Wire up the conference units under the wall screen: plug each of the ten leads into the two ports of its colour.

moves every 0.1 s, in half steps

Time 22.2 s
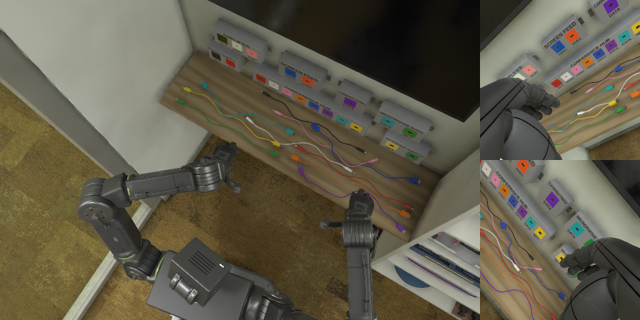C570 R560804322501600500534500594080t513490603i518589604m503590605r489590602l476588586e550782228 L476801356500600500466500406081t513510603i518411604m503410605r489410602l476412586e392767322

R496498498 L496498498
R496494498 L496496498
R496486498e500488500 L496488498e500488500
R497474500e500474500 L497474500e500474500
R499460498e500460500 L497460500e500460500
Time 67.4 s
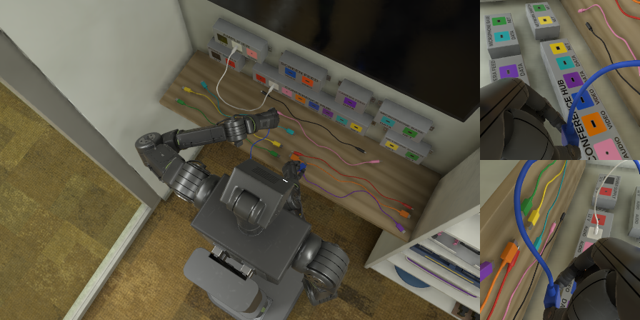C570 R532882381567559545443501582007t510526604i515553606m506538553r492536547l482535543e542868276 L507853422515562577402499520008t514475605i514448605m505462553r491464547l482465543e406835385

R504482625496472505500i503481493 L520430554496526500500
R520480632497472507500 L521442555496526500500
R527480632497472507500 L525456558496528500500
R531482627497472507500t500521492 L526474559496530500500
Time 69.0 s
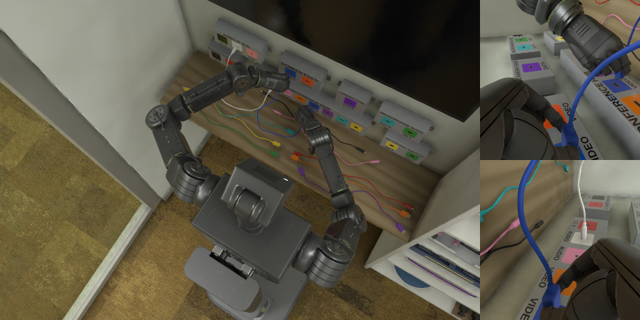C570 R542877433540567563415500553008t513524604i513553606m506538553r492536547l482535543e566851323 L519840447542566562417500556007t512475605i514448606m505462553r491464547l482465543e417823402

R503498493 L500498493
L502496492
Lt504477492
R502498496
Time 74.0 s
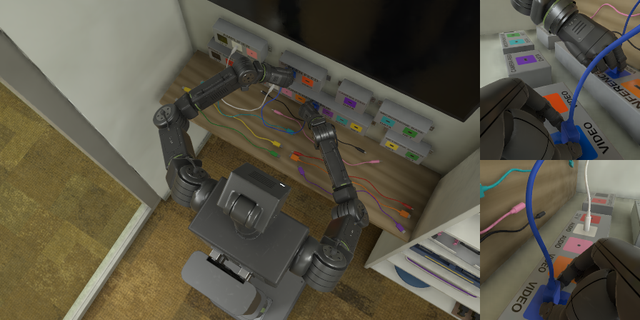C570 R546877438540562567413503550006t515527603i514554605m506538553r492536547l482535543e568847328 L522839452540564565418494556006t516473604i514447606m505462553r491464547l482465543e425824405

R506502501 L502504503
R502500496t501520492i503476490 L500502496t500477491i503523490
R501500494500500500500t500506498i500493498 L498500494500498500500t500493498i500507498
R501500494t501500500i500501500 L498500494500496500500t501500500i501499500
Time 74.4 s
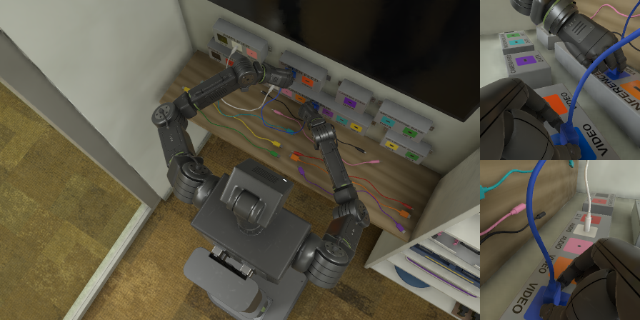C570 R546877437540563567413503550007t514526603i513555606m506538553r492536547l482535543e568848327 L522839452540564565417494556008t514475604i513446606m506463553r491464547l482465543e423824404

Rt501499500 Lt502501500i501499500
R500498496t501498500i501501500 L498498494t502501500i501498500
R496492490499502503500t501498500i501501500 L494492490499496498500t501502500i500498500
R493484481500506504500t500495500i500503499m500499502r500500501l500500501 L485484484497494495500t500505500i500495500m500500502r500500501l500500501
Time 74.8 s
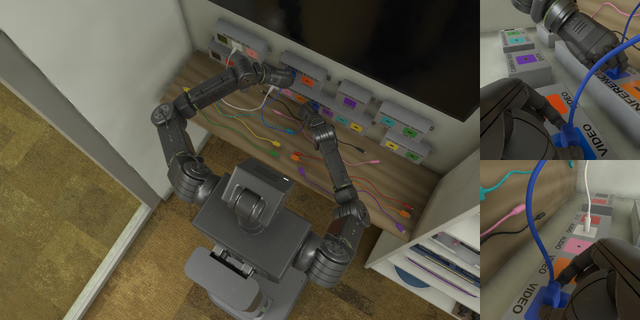C570 R546877437540563566413503550010t515524604i514557606m506538553r492536547l482535543e568848326 L521839451539564566416494555011t516477605i514444606m506463553r491464547l482465543e422824404

R490474459502512503500t499496501m500499505r500499503l500498502 L464476473499488491500t498505500m500500505r500502503l500501503
R487472432506518501500t498496501i499502500l501498505 L441474459504484488500t498503500i499498500r500502506l501503504
R491476404511522495500i499500500m500500505r500499505l500499503 L413482449510480486500t498501500m500500505r500501504l500501503
R494484383515522490500m500500505 L396494441517478486500m500500504r500500503
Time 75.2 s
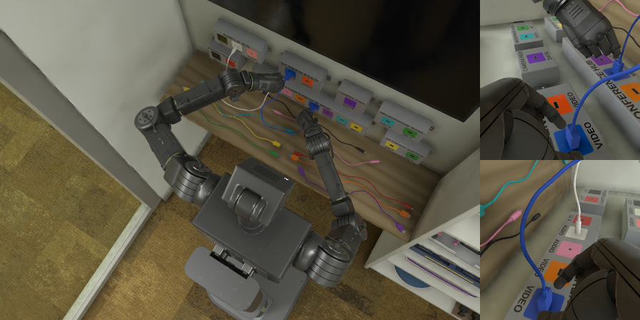C570 R544873425547561564419500559016t514519605i513560605m506537559r492534552l482534547e566855317 L510835445536560572411500545017t514481605i513440606m506463559r491466552l482467547e409820398

R494492371517522486500t499500500l501499502 L396518438520476490500t499500500m500501504r500500502l500500501
R488500365517522486500r500500502l501499503 L411542431519474493500l500500501
R479506364514522489500e437548364 L434570426514474496500r500500502
R472508364511524491500r500500502e426536365 L449590423511470498500l501500501
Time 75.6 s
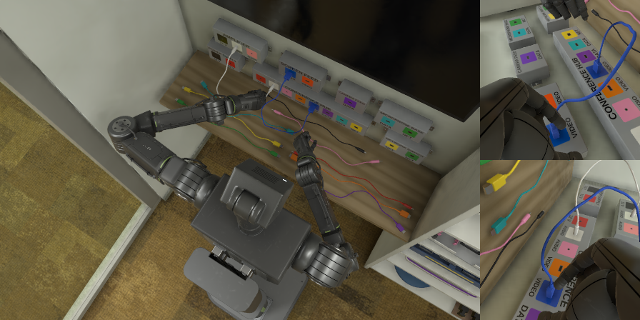C570 R542872405558552563426500567016t513519604i513559605m506537562r492534554l482533549e560864295 L495841435528551581405500532017t513481605i513440606m506464562r491466554l481467548e391810386

R466508365507524493500e418524367 L452602424508466497500l501500501
R467510370506524494500m500500501 L447606427506462498500r500501501l501500501
R482518379502526496500 L449606431504460500500l500500501
R506526394500530500500t500503500i500498500 L456602435503458501500t500497500i500503500l500501502
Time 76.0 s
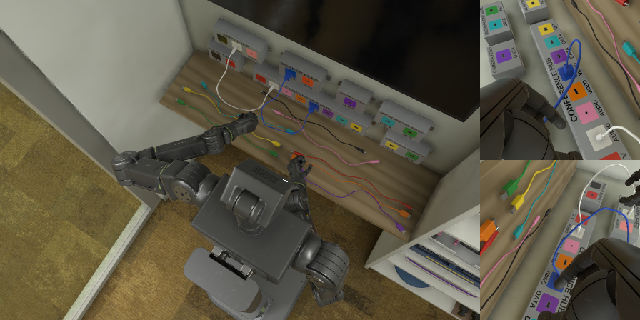C570 R537874380569547555438499578016t513520604i513559605m506537562r492534555l482533550e547867272 L485861422508547588400501509017t513481605i513440606m506464562r492466556l482467549e389830365

R538538414495536508500t500505499i500496499 L473594451498458501500t501491498i501510498r500500499l500500501
R565546430494540513500t501515496i501486496m500500498r500500498l500500499 L488582467493458500500t500497500i500503500r500499500
R581552441492544517500t500503500i500498500m499500500r500499500l500500501 L503572482487456499500
R587556447492544517500t501511497i501490497m500500498r500500499l500500499 L511566491483456496500
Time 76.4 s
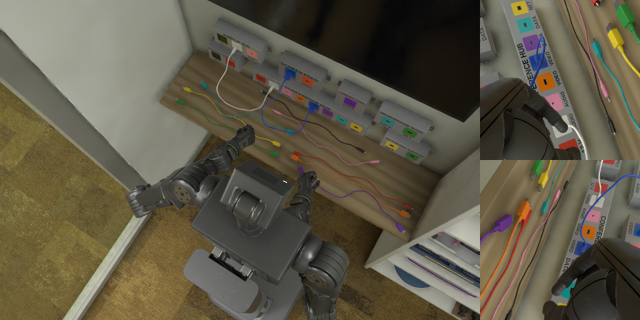C570 R546881368575553539455498589001t513529603i514550603m505537561r492534554l482533549e540865259 L482874417489550586401501486010t513477604i513445605m506464562r492466556l482467550e398848343

R588556449492546517500t499493502i499506502m500500501r500500501l500500501 L515562493482456495500
R589554453492544517500 L516562495482456495500r500501500
R592550470494538516500 L516560495482456495500
R594544495495528510500 L519558500485456495500
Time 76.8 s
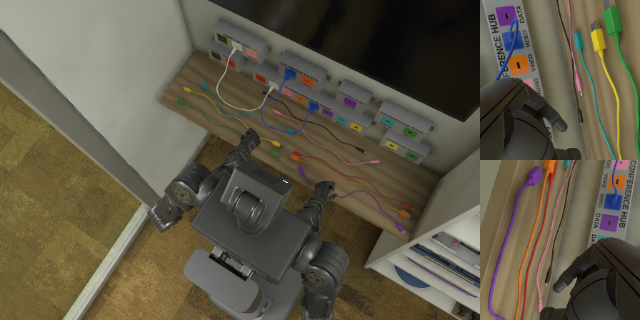C570 R564891360576563515481499598010t512523604i513555605m506537562r492534555l482533550e538863256 L484887416467561572410502457011t513478605i513444606m506464562r492467556l482467550e414859333

R596534531497516507500 L530554514488458496500e606542487
R598524561498506501500 L544546536491460496500e599538532
R599518584499498498500 L564536563494464499500e594532585
R600516593501494497500 L580526584498468501500e595520622
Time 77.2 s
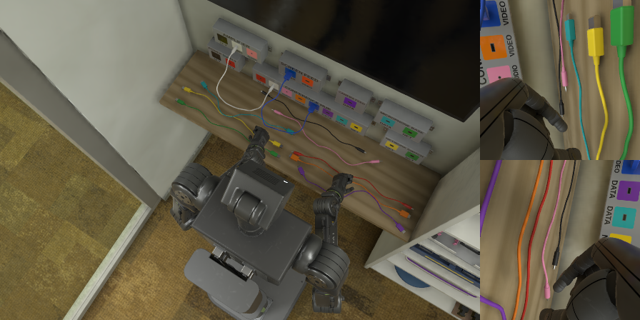C570 R581896370576564511485500599011t512522604i513556605m505537562r492534555l482533550e547866266 L492895422452565559422500437011t513477605i513444606m506464562r492467556l482467550e432866336

R599514596501494497500 L590520599501470502500e604508637
R598512594501492497500 L590516604502472503500e619494623
R594510592501492497500 L588514601504472502500e633484600
R586510583 L582512592503476501500
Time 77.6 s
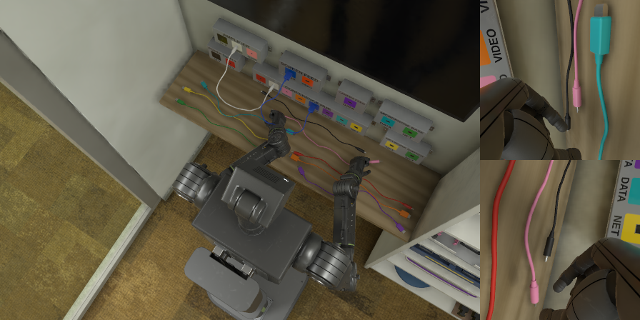C570 R598899387577563514481500598011t512522604i513556605m505537562r492534555l482533550e559866282 L507899440440562550435500424011t513477605i513444606m506464562r492467556l482467550e452866357

R567508564502494499500 L566508570503482501500
R545504545 L546506549500488500500
R522500524 L522502524
hold
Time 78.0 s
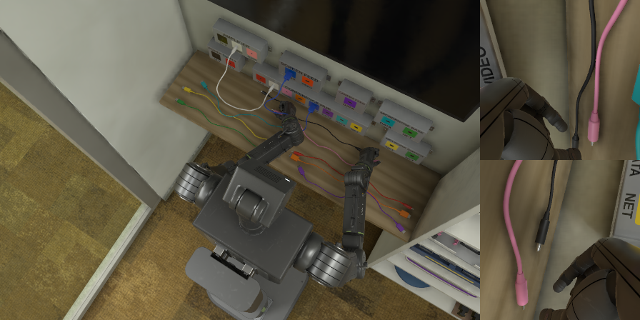C570 R606900395576563516480500598011t512522604i513556605m505537562r492534555l482533550e566863292 L515900449436562546441500419011t513477605i513444606m506464562r492467556l482467550e467862366

hold
hold
hold
hold
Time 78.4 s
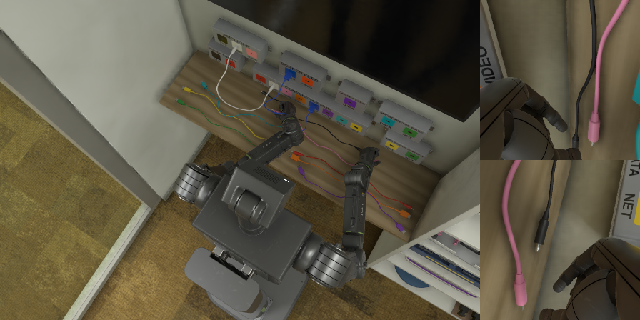C570 R606900395576562516479500598011t512522604i513556605m505537562r492534555l482533550e566863292 L515900448437562546441500419011t513477605i513444606m506464562r492467556l482467550e468862366

hold
R497500499 L497500502
R496500500
hold
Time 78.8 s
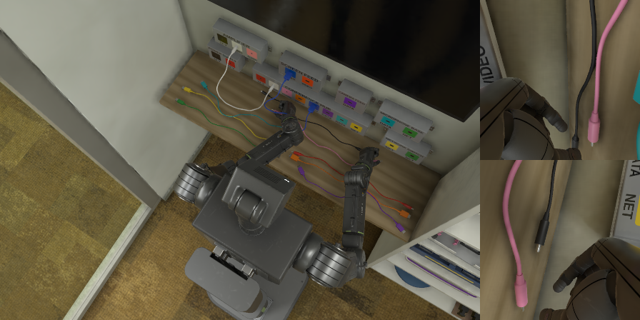C570 R606900395576562516479500598011t512522604i513556605m505537562r492534555l482533550e566863292 L514900449437562546441500419011t513477605i513444606m506464562r492467556l482467550e467862366

hold
hold
L499500498500498500500
R499504498500506500500 L498506501502494499500
R501514497500512500500 L498514504502492499500
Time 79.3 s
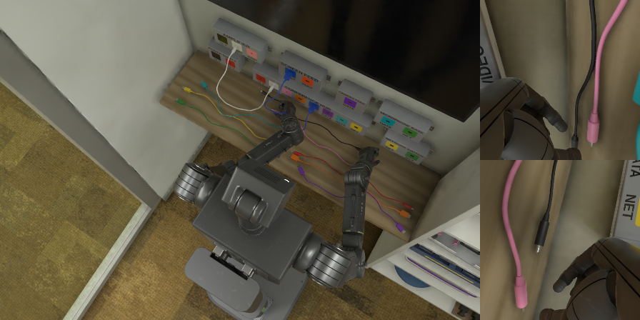C570 R606900395576562516479500598011t512522604i513556605m505537562r492534555l482533550e565863293 L514900449437562546441500419011t513477605i513444606m506464562r492467556l482467550e468861366

R500528496500518500500e477506520 L495526508500488500500
R498536497499520498500e481502522 L495536508500488500500
R498536497e493500519 L496536505500490500500
R496530498500508500500t500503500i500498500e499498513 L498530501500494500500t500497500i500504500
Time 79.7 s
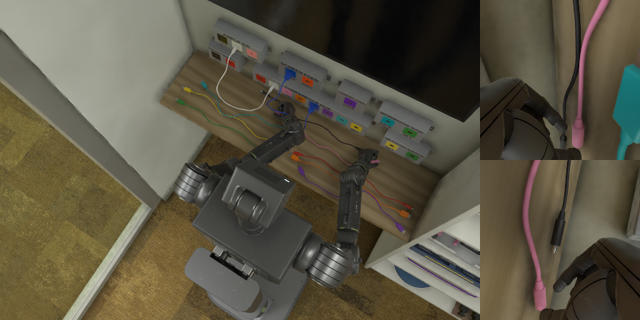C570 R606906394578562507490500600011t512522604i513556605m505537562r492534555l482533550e562864296 L514906450433562541447500415011t513477605i513444606m506464562r492467556l482467550e472860368

R498520497t500505500i500496500e504498507 L500520500t499495500i500506500
R498510497500500500500t500505500 L499508498500498500500i500507500
Rt500505500i500496500 Lt500495500i501507500
R500502500500498500500t501505500i501495500 L496504498t500495500i501509499
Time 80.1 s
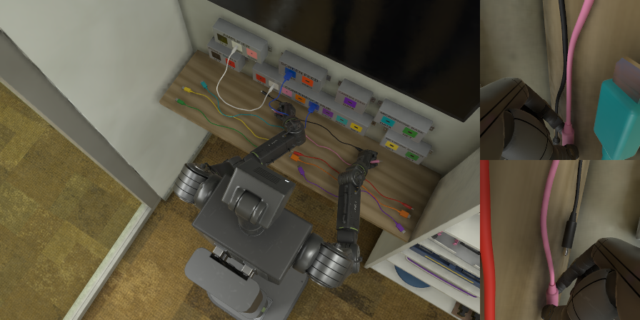C570 R606908394578562507491500600005t512527605i513553605m505537562r492534555l482533550e562864296 L514908450433562541449501414005t512473605i513447607m506464562r492467556l482467550e474859369

R500502500t501505500 Lt500495500i501511499
Rt501505500i501494500
R501500497t501502499i501497499 Lt501494498i502511497r500500499
R500498496t501507497i501491497m500500499r500500499l500500499 L495500496t502488495i503515494m500500498r500500498l500500498
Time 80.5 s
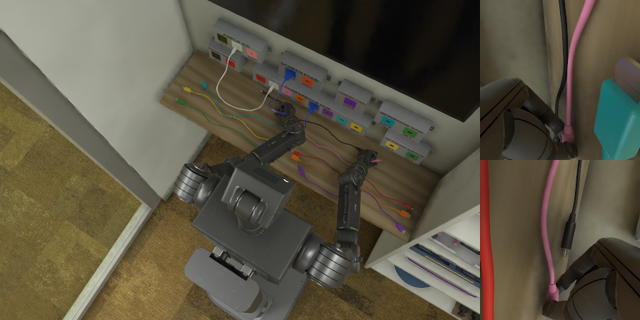C570 R606908394578562508491500600001t512530605i513552606m505537562r492534555l482533550e563864296 L514908451433562541449501414002t512471605i513451607m506464562r492467556l482467550e474859369

R498484489t501512495i502486494m500500497r500500497l500500498 L490486492t503483493i503518492m500500497r500500497l501500498
R494468480500502500500t502515495i503484494l501500498 L481470486498502501500
R487446461t501510497i502489497m500500497l501500498 L467446471499508498500t502486495i503515494m500500497r500500498l501500498
R477432439500502500500t501507498i501494498m500500497r500500498l501500498 L453432452499514498500t502491498i502510497r500500498
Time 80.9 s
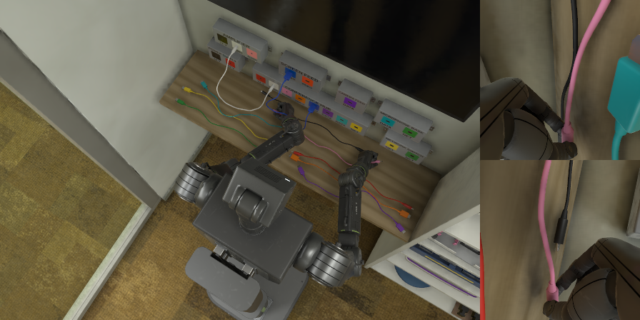C570 R605904391578562507491500600000t512531604i513550605m506537559r492534552l483533548e563864292 L512904449433562541447500415000t512470604i513452606m506464559r492467553l482467548e469861366

R460434414499502503500i501493498r500500498l500500498 L437434427499520498500t502490497i502512496m500500497r500500498l500500498
R446446397t501509497i501491497m500500497r500500498l500500498 L429444408499522498500t502487496i501514495r500500498l500500498
R435460387499502503500t501510496i502489496r500500498l500500498 L425460394499526498500t502486495i502515494m500500497r500500498
R430470383t501512496i502487496m500500497r500500498 L425470389499528498500t503484494i503517494r500500498l500500498
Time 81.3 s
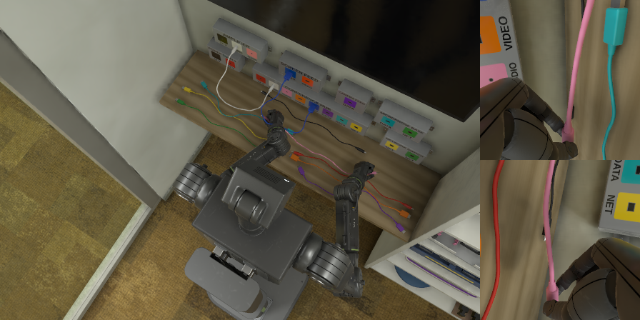C570 R597894375577564507492500600000t513531604i513550606m506537556r492534550l482533546e562864275 L501894435441564549437500423001t512471605i513452606m506463556r492467550l482467545e450867354

R427476383499502503500t501513496i502486495r499500498l500501498 L424476385497528499500m500500498r500499498e378496405
R426478384499504503500t501514495i502485494m500500498r499501498 L427478385497528499500i502517493m500499498l500499498e381484403
R420476390500504500500m500501498 L444476386500530500500i501518493r500499499
R412474399500506496500l500501499 L469472392504532502500r500499499
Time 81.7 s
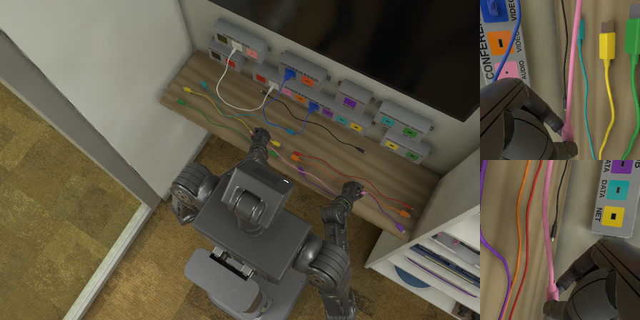C570 R584890355576565506493499600000t513531604i513550605m506537553r491535548l482534544e555861256 L489890415451565558424500435001t513470604i513452606m506463553r492466548l482466543e429865338

R401468419499508491500r500501499 L511468403509534506500
R396466438499512487500e402486454 L545466414512534507500
R410470460500512486500e413490475 L556470436512530507500
R433476476500510488500 L549478454509522506500r499499499l500499500
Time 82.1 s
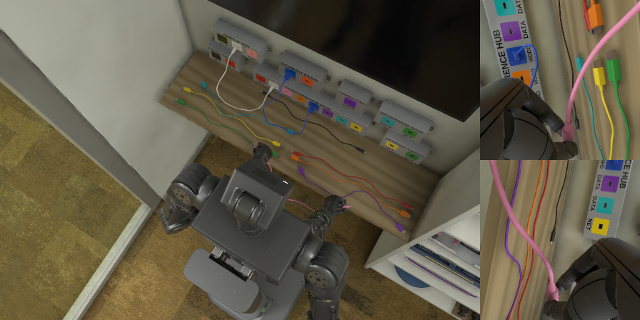C570 R569885344579561502497500600000t512531604i513550605m506538553r492535547l482535543e540858245 L493885402460561569414501450001t513470604i513452606m506462553r492465548l482466543e422863331

R462486489 L532486475505514504500
Rt502512496i502488496r500501500
Rt501508497i501492497
Rt501506498i501494498m500500501 L500500500
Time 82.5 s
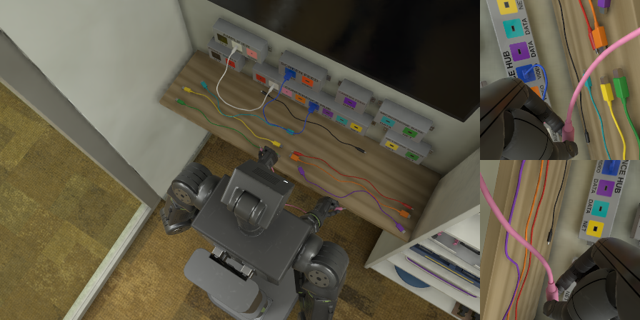C570 R563882342582558499501500600001t512531604i513550605m506538553r492536547l482535543e535858245 L498883397465557574410500457001t513470604i513452606m506462553r491465547l482465543e423863331

Rr500500501
Rl500500501
Rm500499501
hold
R500502500
hold
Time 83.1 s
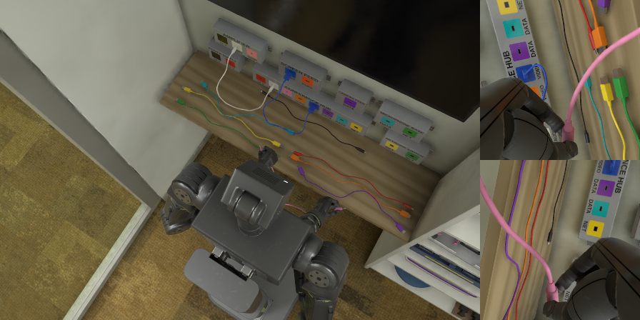C570 R563883342582558499501500600001t512530604i513550605m506537554r492536548l481535544e535858245 L498883397465557574410500457001t513470604i513452606m506462553r491465547l482465543e423863331

hold
hold
B500501501
B504508507
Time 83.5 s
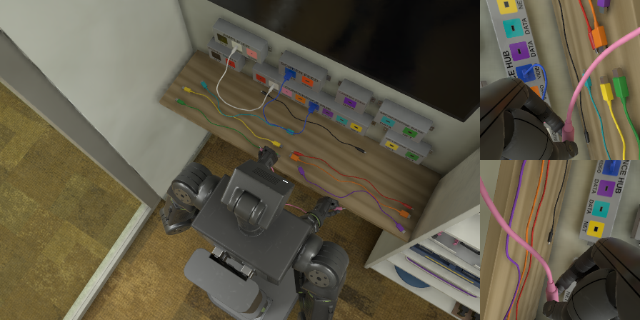C570 R563883342582558500501500600001t512530604i513550605m506537554r492536548l481535544e535858245 L498883398465557574410500457001t513470604i513452606m506462553r491465547l482465543e423863331

B510522519
R496500505499500498500 B515536532
B518546540
B520549542
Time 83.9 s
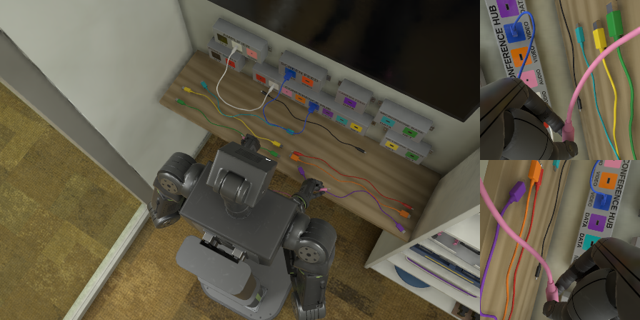C570 R548883363582557507491500600001t512530604i513550605m506537554r492536548l481535544e530858261 L478883413458558570414500448001t513470604i513452606m506462553r491465547l482465543e411863337

L496500502500500500500 B519546539
B515536531
L508496490 B509521518
hold
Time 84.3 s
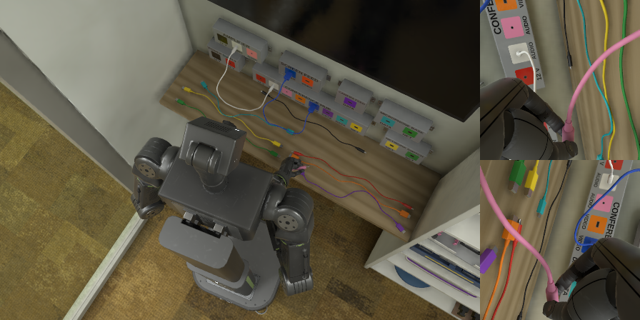C570 R533883380581557513483501599001t512530604i513550605m506537554r492536548l482535544e524858279 L460883424453558566419500442001t513470604i513452606m506462553r491465547l482465543e398863344

hold
hold
hold
hold
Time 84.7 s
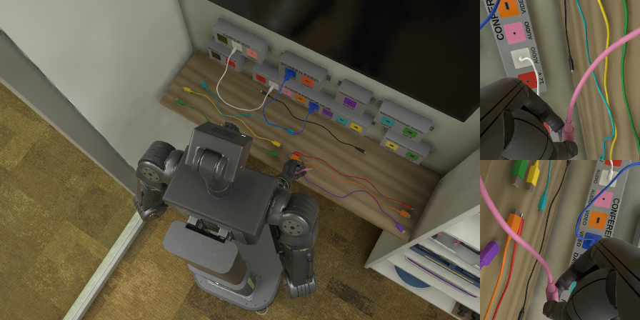C570 R535883378581557514483500599001t512530604i513550605m506537554r492536548l482535544e524858279 L462883422452557567419500442001t513470604i513452606m506462553r491465547l482465543e399863344

hold
hold
hold
hold
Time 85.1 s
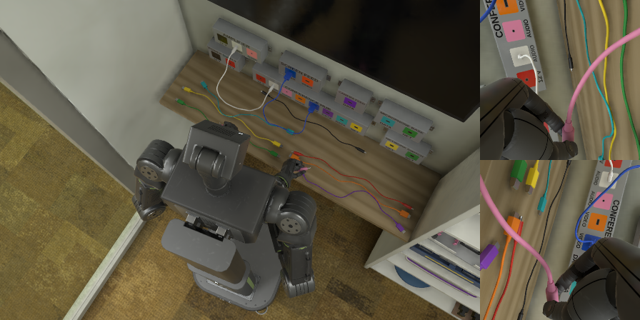C570 R534883379581557514483500599001t512530604i513550605m506537554r492536548l482535544e524858279 L461883423453557567419500442001t513470604i513452606m506462553r491465547l482465543e398863344

R491500504500496500500 L500498500500504500500
R475500513500494500500 L499498503500510500500
R452498524500486500500 L498496505500520500500
R432498535501480502500 L497494508497530499500
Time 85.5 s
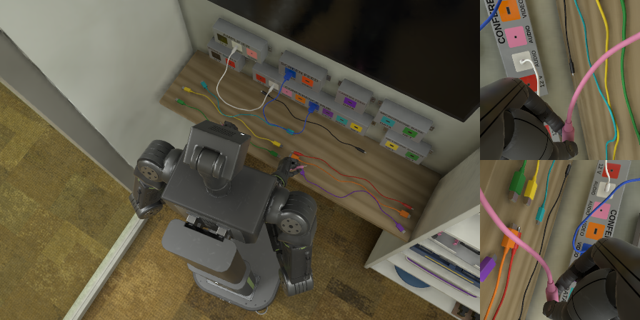C570 R531883381580557516480500598001t512530604i513550605m506537554r492536548l482535544e522859280 L461882423456557569416500446001t513470604i513452606m506462553r491465547l482465543e396862345

R413498547501474502500e484520539 L496492510497540499500
R402498551499472503500t501508498i501492498e500526556 L497488514497546499500
R398498557499470503500t502509497i502491497e501528565 L500480520497548499500
R403498560502468504500t502511497i502489497m500501499l501500499 L504470526497546499500
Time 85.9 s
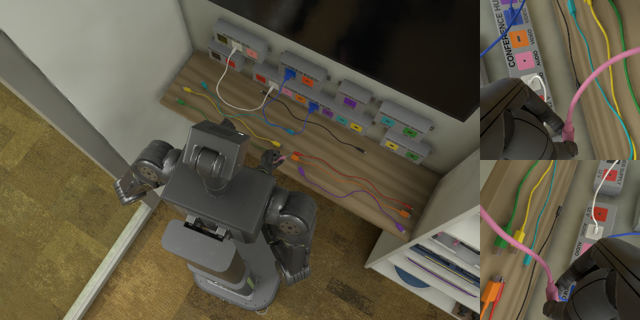C570 R512883391576558530463500593000t513531604i514550606m506537554r492536548l482535544e521863289 L462880426478559578404500473001t513470604i513452606m506462553r491465547l482465543e383856355

R424496568502468506500t502512496i502488496r500500499 L512450538497544499500
R448494578506466508500t502513495i502486495 L521428550498544501500
R480490593507466512500t502514495i502485494 L529408559498542501500
R504486604511466515500 L535394568496542502500
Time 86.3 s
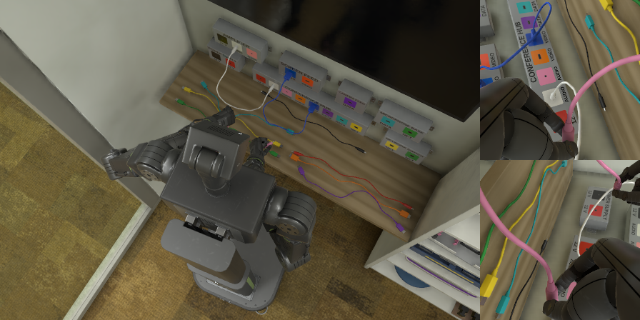C570 R503882406566560546446496584000t513531604i514550606m506538553r492536547l482535543e521866300 L466867435498559580400499498001t513470604i513452606m506462553r491465547l482465543e374847376

R524482611511468517500l500501500 L538388571496540500500
R533482612512468519500 L539386573496540500500
R537482610515468520500 L540394575496542500500
R539484605515466520500 L540404576496542500500
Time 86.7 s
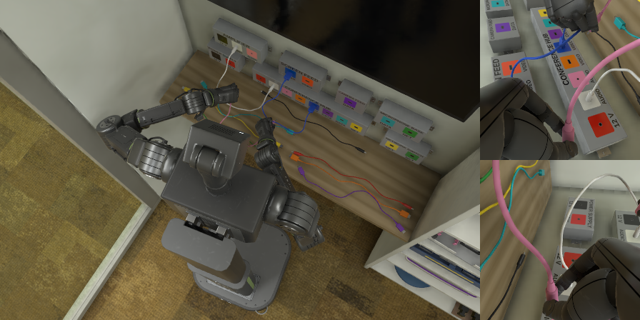C570 R507879426549562561432484571000t513531604i513550605m506538553r492536547l482535543e534867316 L473849448517562577403499523001t513470604i513452606m506462553r491465547l482465543e373832398

R542486597515466520500 L542424580496544500500
R546488589514466518500 L544444581496542500500
R545490577511470517500 L543464577497538499500
R541492563511476515500 L541478567497532497500
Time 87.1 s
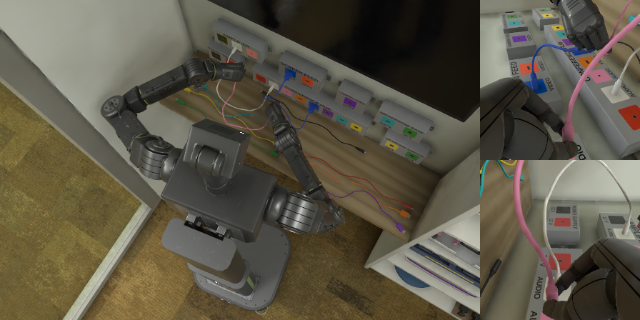C570 R513878442530561573422472555000t513531604i513550605m506538553r492536547l482536543e551861330 L481840462535563569411499546001t513470604i513452606m506462553r491465547l482465543e379823412

R533492543506484510500 L531488548499524498500
R521494526 L520494528499514498500
R512494512t501513495i502487495m500500499
R505498502501498502500t500508497i501491497 L504498500
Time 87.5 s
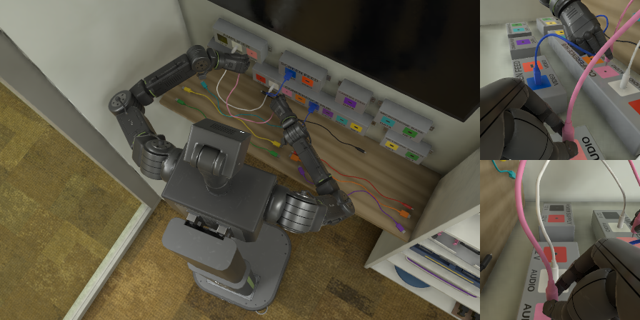C570 R517877447524560576420468551000t513531604i513550605m506538553r492536547l482536543e558857336 L485840468541564565415500553001t513470604i513452606m506462553r491465547l482465543e385823416

Rt500507498i501493498m500500501l500499500
Rt501507498r500500501
Rl500499501
hold
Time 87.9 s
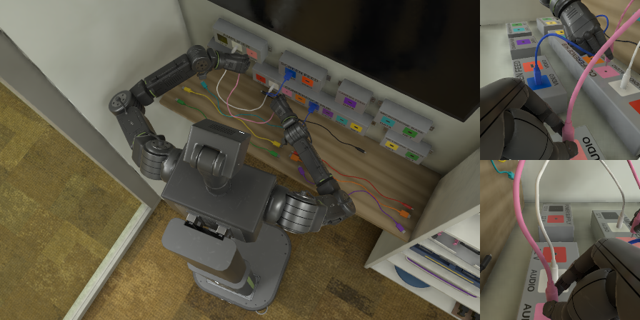C570 R517877447523560576420467550001t512530604i513550606m506538554r492536548l482534544e559856336 L485840468541564565415500553001t513470604i513452606m506462553r491465547l482465543e385823416

hold
L500498496
R500496496
hold
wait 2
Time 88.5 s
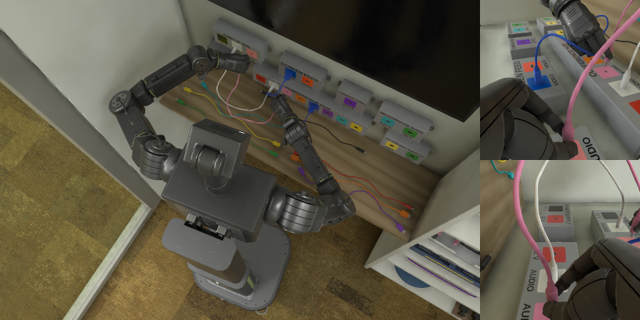C570 R517877447523560576420467550001t512530604i513550606m506538554r492536548l482534544e559856336 L485840468541564565415500553001t513470604i513452606m506462553r491465547l482465543e385823416

R505500507493498505500 L507498506500502500500
R509500516486496508500 L512496512499502503500
R511498517486496508500 L512498514
R511498511 L508498510
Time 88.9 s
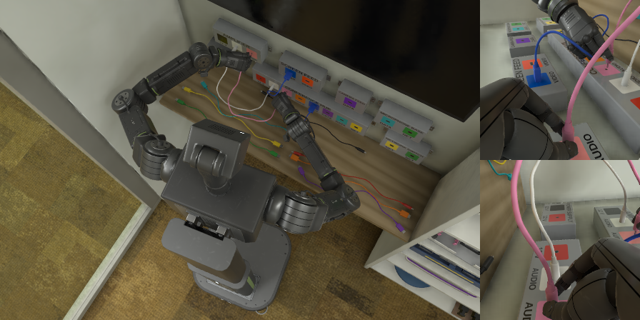C570 R518877450520566573420468551001t512530604i513550606m506538554r492536548l482534544e562853340 L486840470541564565416500554001t513470604i513452606m506462553r491465547l482465543e388824418

R506498504 L504498505
Rm500499501 L502496499
R502498499 L502498499
R503498501 L503498501
